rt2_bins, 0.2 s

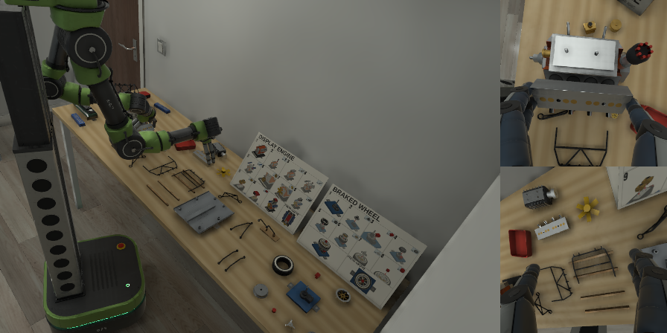R 545 -4 188, 17 22 -96, 15 -97 -20, 126, tips 0 -75 146, 12 74 147, -12 74 147. L 311 289 140, -14 35 -92, 93 37 0, 126, tips 0 70 146, 12 -76 145, -12 -75 146. Base. Camera 63 -1285 1153, 40 69 -60, 91 -39 16

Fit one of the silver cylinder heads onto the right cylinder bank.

0 128 128 128 128 128 128 0 128 128 128 128 128 128 128 128 128 127 131 125 128 128 128 26 128 128 128 128 128 128 128 128 128 128 128 128
